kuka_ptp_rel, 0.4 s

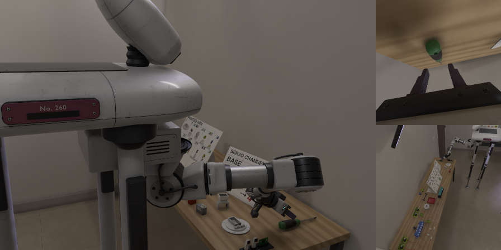R joints 28 98 -122 110 -152 63 111, 830 150 68, 77 1 -63, -1 100 0, 48. Torso joints 656. Base. Camera -34 -711 741, 41 87 -27, 91 -42 3

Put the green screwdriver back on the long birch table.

PTP_REL {A1 2.73, A2 7.20, A3 4.61, A4 7.47, A5 6.52, A6 2.25, A7 -0.74}
SET_torso({t1 -3.3})
